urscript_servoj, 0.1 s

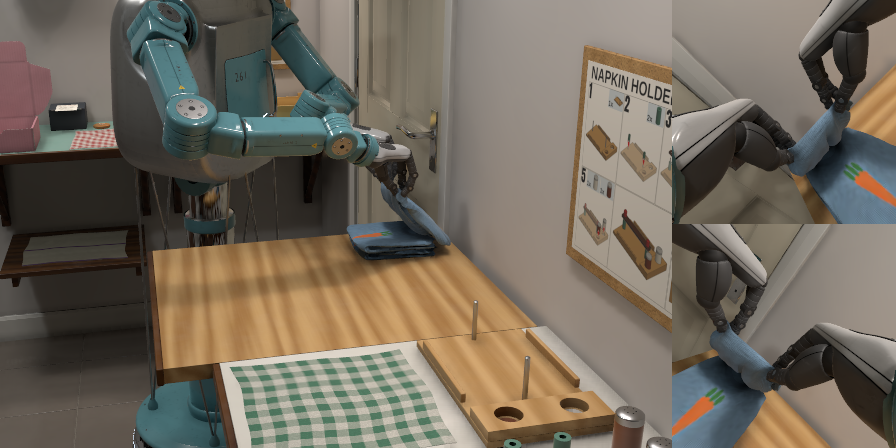R joints 53 45 -64 92 85 -30 -21, 534 -120 151, 16 35 -93, 61 70 37, 0, tips 22 37 125, 22 53 126, 3 44 123. L joints 47 -1 -77 93 -17 -105 91, 474 -35 150, 37 5 -93, -86 -35 -37, 0, tips 9 -36 124, 22 -49 125, 6 -54 128. Torso joints 390. Base. Camera 1062 -1775 684, -36 87 -33, 93 38 -1
servoj([0.9217, 0.7806, -1.1220, 1.6029, 1.4853, -0.5167, -0.3615]) # right
rq_move(255) # right
set_thumb([0.022, 0.037, 0.125]) # right
set_index([0.022, 0.053, 0.126]) # right
set_middle([0.003, 0.044, 0.123]) # right
servoj([0.8263, -0.0233, -1.3511, 1.6205, -0.3052, -1.8345, 1.5917]) # left
rq_move(255) # left
set_thumb([0.009, -0.036, 0.124]) # left
set_index([0.022, -0.049, 0.125]) # left
set_middle([0.006, -0.054, 0.128]) # left
set_torso([0.390])
set_base([0.000, 0.000, 0.0000])

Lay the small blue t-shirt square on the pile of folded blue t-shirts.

servoj([0.8900, 0.8156, -1.1276, 1.6316, 1.4893, -0.5055, -0.3758]) # right
set_thumb([0.020, 0.076, 0.105]) # right
set_index([0.018, 0.024, 0.111]) # right
set_middle([0.005, 0.038, 0.119]) # right
servoj([0.8515, -0.0380, -1.4235, 1.6043, -0.2467, -1.8576, 1.6709]) # left
set_thumb([0.020, -0.072, 0.107]) # left
set_index([0.019, -0.027, 0.113]) # left
set_middle([0.005, -0.036, 0.118]) # left
set_base([0.000, 0.000, 0.0005])
